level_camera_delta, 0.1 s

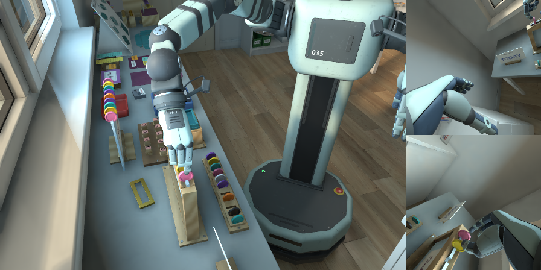R -49 435 462, 1 100 -6, 22 -6 -97, 11, tips 12 24 104, 12 59 106, 6 36 62, -9 34 56. L 341 322 450, 0 100 0, 39 0 92, 81, tips 13 10 103, 18 -89 104, 3 -89 105, -11 -90 102. Base. Camera 1395, -2 62 79, 100 3 0

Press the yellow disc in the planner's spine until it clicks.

R499510500501500499505t500494501i500500500m500500500r500500500 L499501498500500500500 B500500500
